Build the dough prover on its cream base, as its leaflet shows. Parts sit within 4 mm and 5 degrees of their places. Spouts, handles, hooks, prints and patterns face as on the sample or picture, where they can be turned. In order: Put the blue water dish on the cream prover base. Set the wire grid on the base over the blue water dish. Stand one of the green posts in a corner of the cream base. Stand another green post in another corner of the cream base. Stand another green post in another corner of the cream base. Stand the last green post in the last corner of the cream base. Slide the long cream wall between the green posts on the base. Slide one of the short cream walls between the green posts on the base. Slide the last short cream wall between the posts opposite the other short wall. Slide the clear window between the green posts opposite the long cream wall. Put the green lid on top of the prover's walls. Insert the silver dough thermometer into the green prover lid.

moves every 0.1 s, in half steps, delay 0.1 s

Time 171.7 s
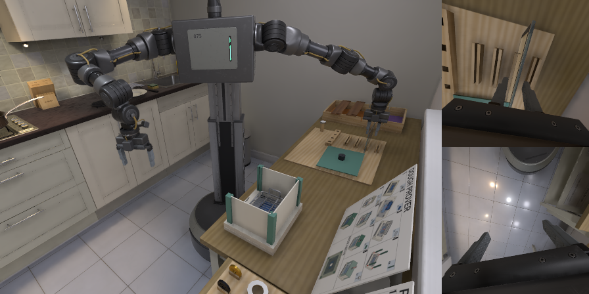C528 R407624452500600500598500482110e362533486 L695651544500600499579500438030e640554542

Le498508475
L498500504
L501500503500500500470
hold
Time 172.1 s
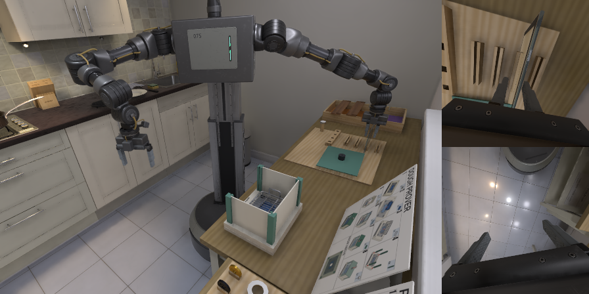C528 R406624452500600500598500482110e362533486 L693652544500600500579500438030e640555539

hold
hold
hold
hold
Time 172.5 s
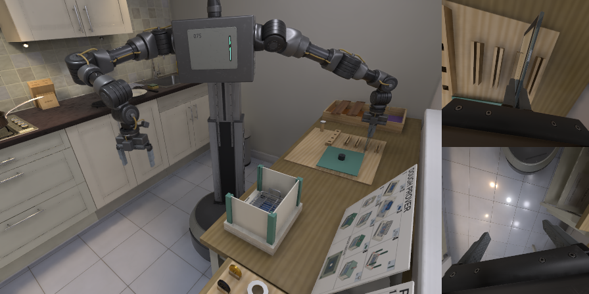C528 R406624452500600500598500482110e362533486 L694652544500600500579500438003e640555539

hold
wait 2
L504488500e503490519
L503474499e500484555
L495454496e495476593
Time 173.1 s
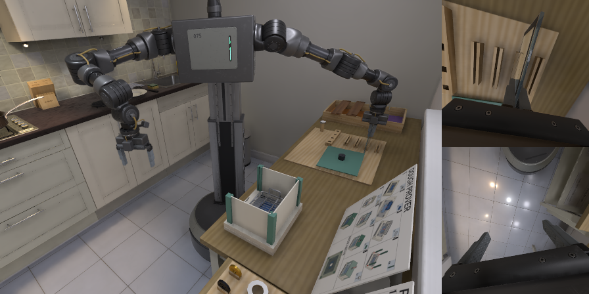C528 R407625452500600500598500482110e362533486 L694651544499600501579501438003e640554542

L489438491
L468440473
L444452454e476486586
L424466435e479484569
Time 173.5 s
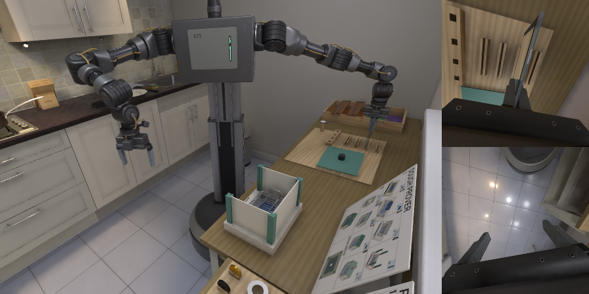C528 R406624452500600500598500482110e362533486 L689640539500600500579500439003e637550562

L411472423500500500500e490472548
L403476417e497462532
L398478417e508456512
L398478417e518446493
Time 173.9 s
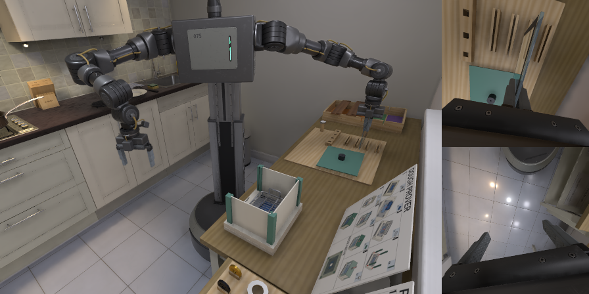C528 R406624452500600500598500482110e362533486 L671635525502600501579499439003e637544569

L398478417e525442476
L398478419498500504500e525458463
L400476418e526464450
L400476418e526470439
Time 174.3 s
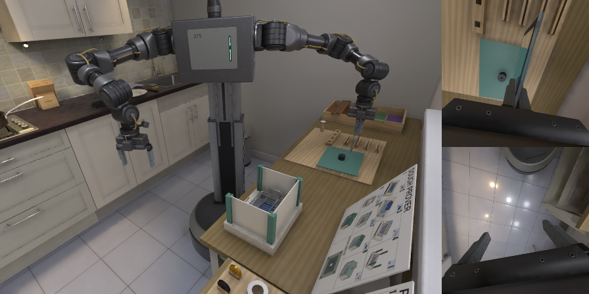C528 R406624452500600500598500482110e362533486 L652630510501600500579499439003e641535563

L400476418e531462424
L400476418e527472412
L400476418e526470400
L402476419e520470387
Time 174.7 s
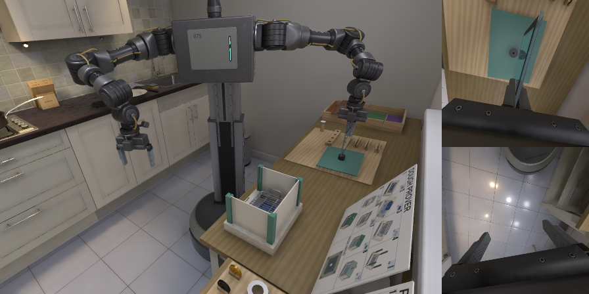C528 R406624452500600500598500482110e362533486 L633625495501600500579499439003e646529547

L404476420e514470376
L404474420e507470368
L401474421e497480366
L401474422
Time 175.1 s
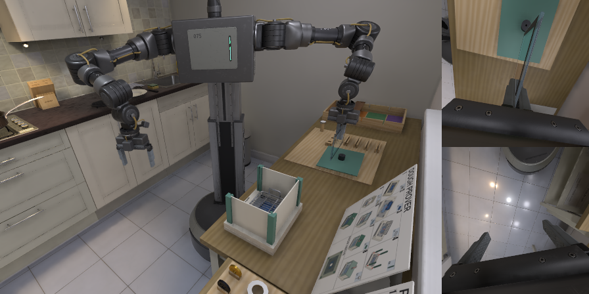C528 R407624452500600500598500482110e362533486 L615621480500600500579500439003e647523522

L401474422
L399476426
L396476429
L393478435
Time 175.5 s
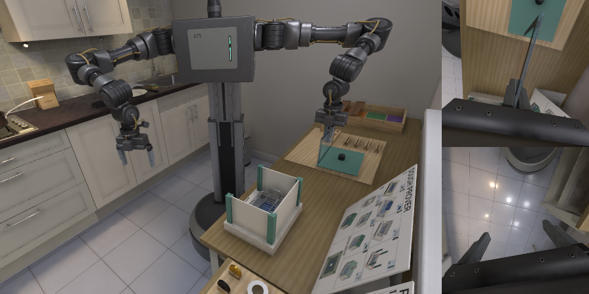C528 R407624452500600500598500482110e362533486 L595616466500600500579500439003e640521495

L392478438
L390480442e424482374
Re500500500 L387480445e412474380
L386480447e405472387
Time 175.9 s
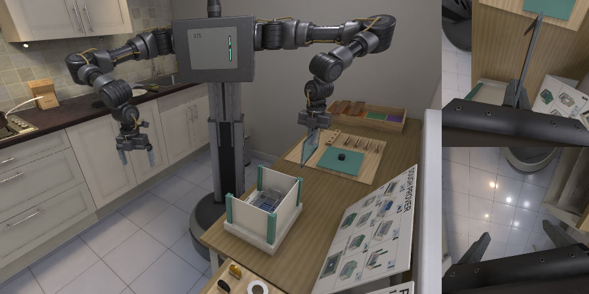C528 R407624452500600500598500482110e362533486 L574613455500600500579500439003e625517471

L385480448e400474398
L387480449
L387480449
L386480451
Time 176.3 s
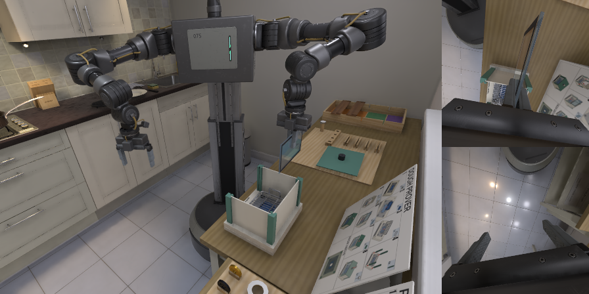C528 R406625452500600500598500482110e362533486 L552609445500600500579500439003e605513453

L385480448
L385482448
L387482449e391486455
L392484453e396486464
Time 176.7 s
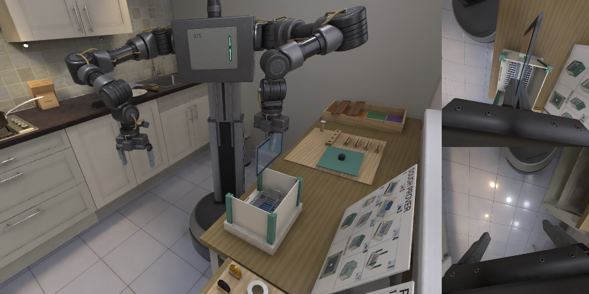C528 R406624452500600500598500482110e362533486 L529606436500600501579500439003e584511443

L402486456e401488473
L423504467
L449524476
L474538489
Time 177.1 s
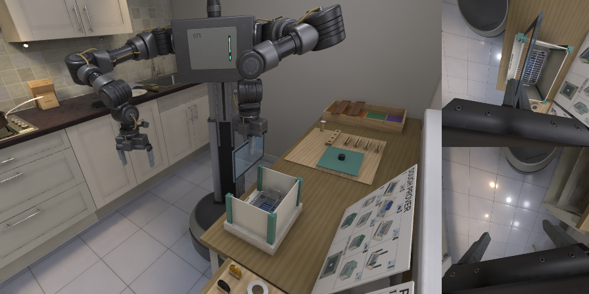C528 R406625452500600500598500482110e362533486 L513606429500600500579500439003e568511438

L493536495
L500522500
L502508501
hold
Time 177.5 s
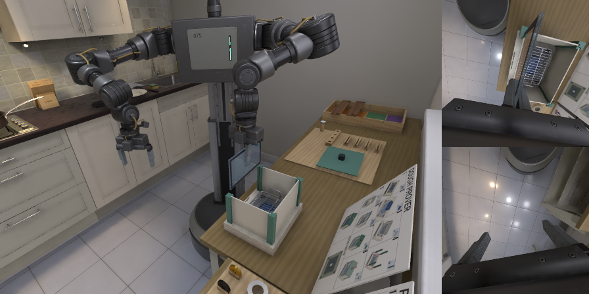C528 R407624452500600500598500482110e362533486 L512611428500600500579500439003e566515438

L500498500500498500500
L500500500
hold
hold
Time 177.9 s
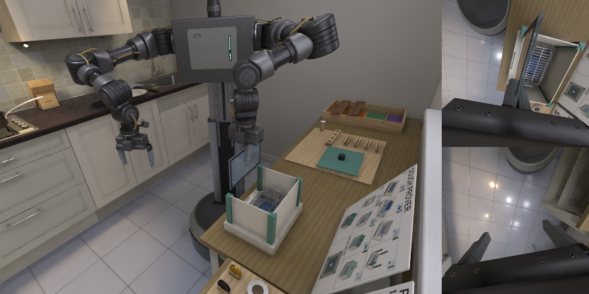C528 R406625452500600500598500482110e362533486 L512611428500600500580500439003e566515438

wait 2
L502504501
L502512501500502500500
L502518501
L500520500
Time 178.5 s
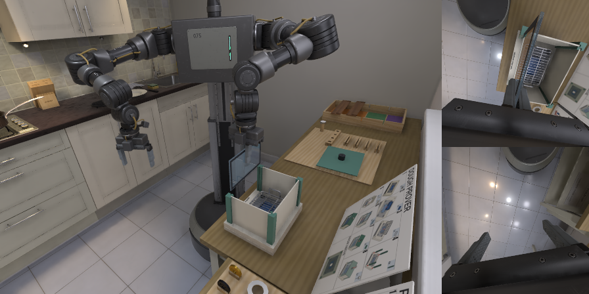C528 R406625452500600500598500482110e362533486 L513613428500600500579500439003e566517438

L500518500
L502516501
L502510501
hold
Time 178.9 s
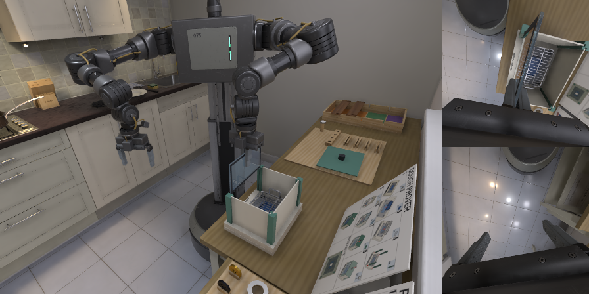C528 R406625452500600500598500482110e362533486 L513616428500600500579500439003e566519438

hold
hold
L500508500
L500520500
L499540502
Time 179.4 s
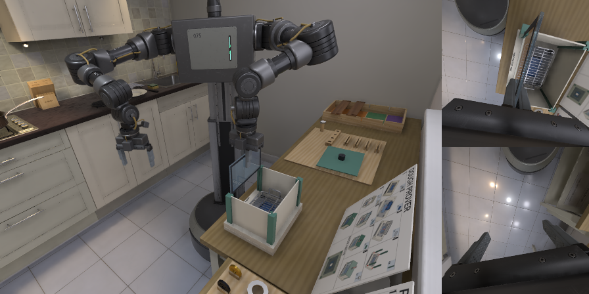C528 R406624452500600500598500482110e362533486 L513617428500600500579500439003e565520438

L499558502
L499574502e488544502
L500580500
L500578500498500499500
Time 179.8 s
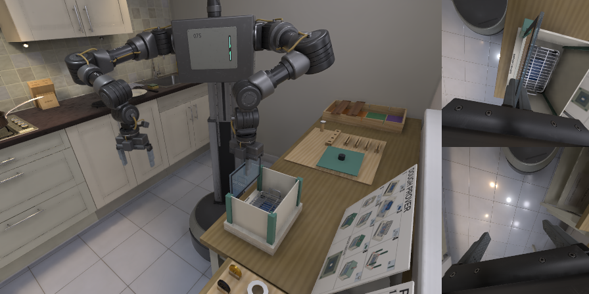C528 R406625452500600500598500482110e362534486 L513629428500600500579500439003e563529438

L502570501
L502556501
L502540501
L502528501
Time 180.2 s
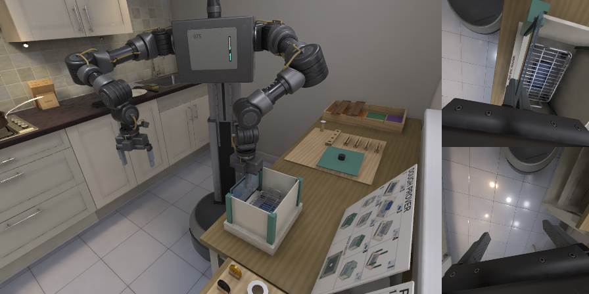C528 R406624452500600500598500482110e362533486 L513642428500600499579500439003e561537439

L502520501
L502512501
hold
hold
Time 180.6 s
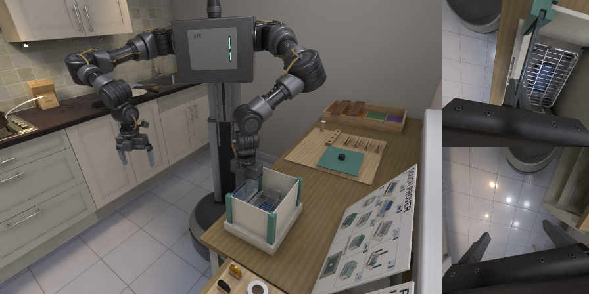C528 R406625452500600500598500482110e362533486 L513645428500600499579500439003e560539440

L502502501500500500519
hold
hold
hold
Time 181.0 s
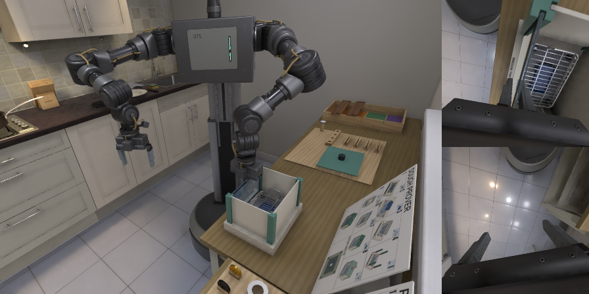C528 R406625452500600500598500482110e362534486 L513646428500600500579500439022e560540440

hold
hold
L500486500
L500472500
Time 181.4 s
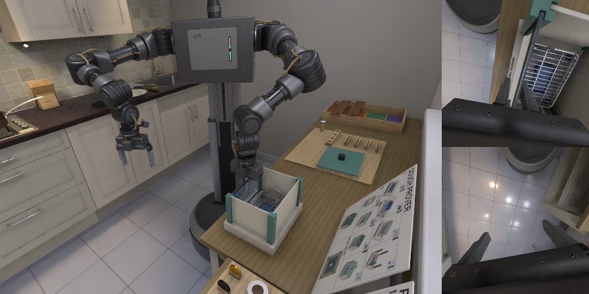C528 R406625452500600500598500482110e362534486 L513646428500600499579499439022e561539440

L500446500e509456493
L501428503
L503414503500502500500
L513418510502506501532
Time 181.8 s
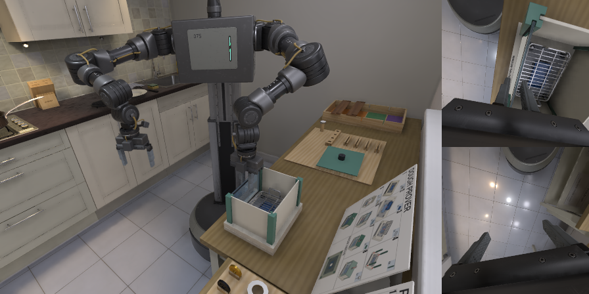C528 R406624452500600500598500482110e362533486 L513635428500600499579499439022e563530438

L533438521500512500500
L554464532500518500500
L577492548501524498500
L593508557503530499500e588492523
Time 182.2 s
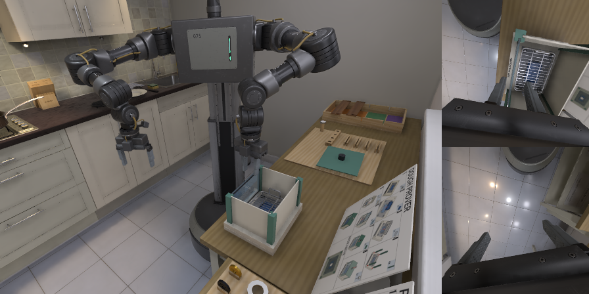C528 R406625452500600500598500482110e362533486 L520624433500600499573499432052e574524440

L601518563502534501500e591502531
L603520564500536500500e595504537
L604520567500536500500e598508544
L604520567500536500500
